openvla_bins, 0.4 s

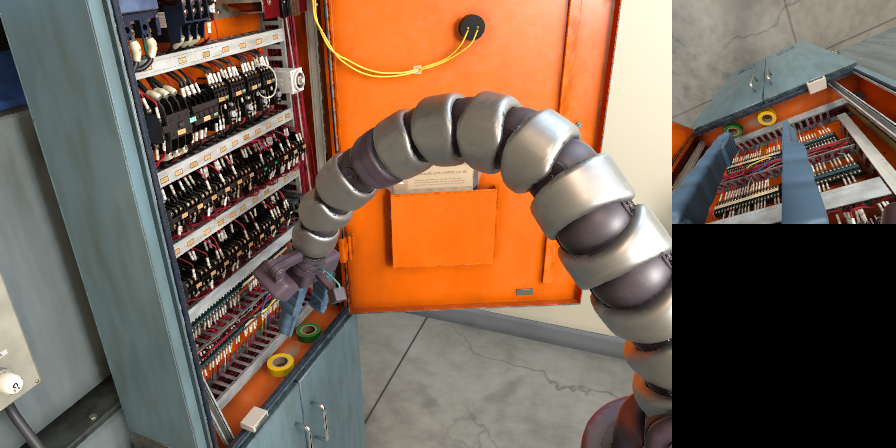R -98 205 1099, -25 77 58, -64 32 -70, 80. Camera 833, -7 -90 -42

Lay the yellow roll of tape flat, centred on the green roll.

104 167 185 133 127 138 170
